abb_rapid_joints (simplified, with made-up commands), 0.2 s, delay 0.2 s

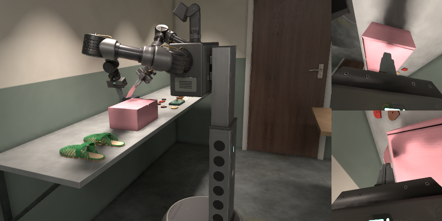R joints 117 16 -118 135 -71 -37 114, 524 -136 248, 69 9 -72, -72 -1 -69, 0. L joints 106 31 -104 113 -57 13 87, 488 107 221, 0 -37 -93, 100 1 -1, 0. Torso joints 772. Base. Camera -411 1443 522, 40 -88 -24, -91 -40 -3
T_ROB_R: MoveAbsJ [117.1,16.2,-118.5,134.8,-71.4,-37.1,114.4], v10, fine, tool0;
T_ROB_R: g_MoveTo 0.2;
T_ROB_L: MoveAbsJ [105.9,30.9,-104.5,112.9,-57.0,13.0,86.5], v10, fine, tool0;
T_ROB_L: g_MoveTo 0.0;
Set_torso [771.9];
Set_base [0.0,0.0,0.0];

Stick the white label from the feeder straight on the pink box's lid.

T_ROB_R: MoveAbsJ [119.4,5.8,-113.9,130.0,-71.3,-25.3,120.3], v300, fine, tool0;
T_ROB_R: g_MoveTo 0.0;
T_ROB_L: MoveAbsJ [105.9,30.9,-104.5,113.0,-57.0,12.9,86.6], v10, fine, tool0;
